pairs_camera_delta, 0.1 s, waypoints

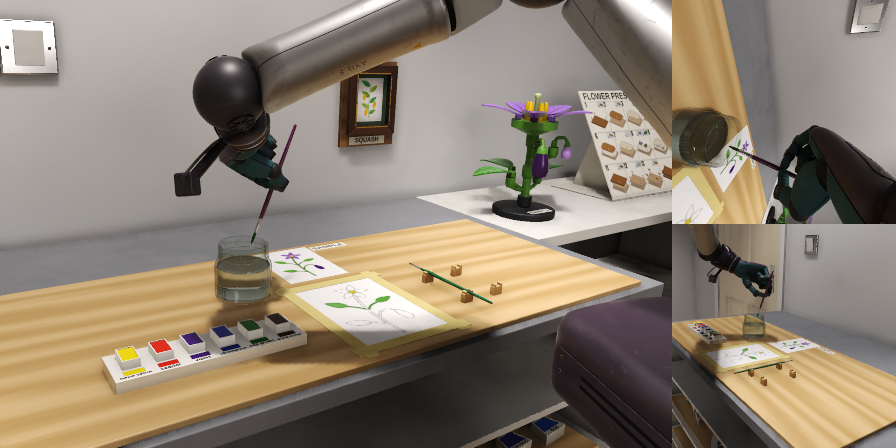R -86 -54 859, 53 49 69, -66 -27 70, 0, tips 17 37 106, 19 53 109, 7 44 65, -10 42 58, -21 40 53. Base. Camera 359, 4 -96 -28

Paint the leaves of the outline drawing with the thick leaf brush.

position x=-13 y=+33 z=-1 rotation rx=+0.0 ry=+0.0 rz=+0.1 grip=+1 thumb thumb_x=+1 thumb_y=+2 thumb_z=-2 index index_x=+0 index_y=-3 index_z=-3 middle middle_x=+0 middle_y=+0 middle_z=+1 ring ring_x=+0 ring_y=+0 ring_z=+0 little little_x=+1 little_y=+0 little_z=+0 | base forward=-1 left=+0 turn_left=+0.0
